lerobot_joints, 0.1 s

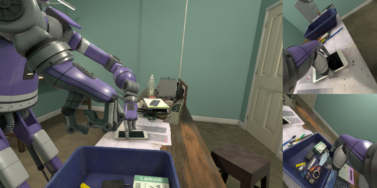R joints 45 70 -24 116 64 -61 14, 476 -301 192, 0 0 -100, 94 34 0, 12, tips 17 28 107, 17 66 108, 6 44 74, -10 40 66. L joints 79 44 -89 94 83 -35 -32, 446 74 15, 0 -2 -100, -27 96 -2, 45, tips 15 -3 124, 15 -83 120, 6 -44 70, -10 -40 63. Torso joints 454. Base. Camera 598 -549 329, -15 97 -20, 99 16 5
{"right_j1.pos": 45.1, "right_j2.pos": 69.9, "right_j3.pos": -23.9, "right_j4.pos": 115.7, "right_j5.pos": 63.9, "right_j6.pos": -61.1, "right_j7.pos": 14.4, "right_grip.pos": 12, "right_thumb_x.pos": 17.1, "right_thumb_y.pos": 27.9, "right_thumb_z.pos": 106.8, "right_index_x.pos": 17.3, "right_index_y.pos": 65.9, "right_index_z.pos": 107.8, "right_middle_x.pos": 6.4, "right_middle_y.pos": 43.7, "right_middle_z.pos": 74.2, "right_ring_x.pos": -9.8, "right_ring_y.pos": 40.3, "right_ring_z.pos": 66.0, "left_j1.pos": 78.6, "left_j2.pos": 43.6, "left_j3.pos": -88.8, "left_j4.pos": 94.2, "left_j5.pos": 82.6, "left_j6.pos": -35.2, "left_j7.pos": -32.2, "left_grip.pos": 47, "left_thumb_x.pos": 15.1, "left_thumb_y.pos": -3.2, "left_thumb_z.pos": 124.4, "left_index_x.pos": 15.2, "left_index_y.pos": -83.1, "left_index_z.pos": 120.1, "left_middle_x.pos": 6.4, "left_middle_y.pos": -43.7, "left_middle_z.pos": 70.2, "left_ring_x.pos": -9.9, "left_ring_y.pos": -40.3, "left_ring_z.pos": 62.5, "t1.pos": 453.9, "forward.pos": 0.0, "left.pos": 0.0, "turn_left.pos": 0.0}

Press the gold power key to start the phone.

{"right_j1.pos": 45.1, "right_j2.pos": 69.8, "right_j3.pos": -23.9, "right_j4.pos": 115.7, "right_j5.pos": 63.9, "right_j6.pos": -61.1, "right_j7.pos": 14.3, "right_grip.pos": 12, "right_thumb_x.pos": 17.0, "right_thumb_y.pos": 27.9, "right_thumb_z.pos": 106.8, "right_index_x.pos": 17.4, "right_index_y.pos": 65.9, "right_index_z.pos": 107.7, "right_middle_x.pos": 6.4, "right_middle_y.pos": 43.1, "right_middle_z.pos": 74.4, "right_ring_x.pos": -9.8, "right_ring_y.pos": 40.3, "right_ring_z.pos": 66.1, "left_j1.pos": 78.5, "left_j2.pos": 43.4, "left_j3.pos": -88.8, "left_j4.pos": 93.9, "left_j5.pos": 82.6, "left_j6.pos": -35.2, "left_j7.pos": -32.4, "left_grip.pos": 31, "left_thumb_x.pos": 16.0, "left_thumb_y.pos": -14.3, "left_thumb_z.pos": 124.3, "left_index_x.pos": 16.1, "left_index_y.pos": -76.3, "left_index_z.pos": 118.0, "left_middle_x.pos": 6.4, "left_middle_y.pos": -43.7, "left_middle_z.pos": 66.0, "left_ring_x.pos": -9.9, "left_ring_y.pos": -41.3, "left_ring_z.pos": 59.5, "t1.pos": 453.8, "forward.pos": 0.0, "left.pos": 0.2, "turn_left.pos": 0.0}
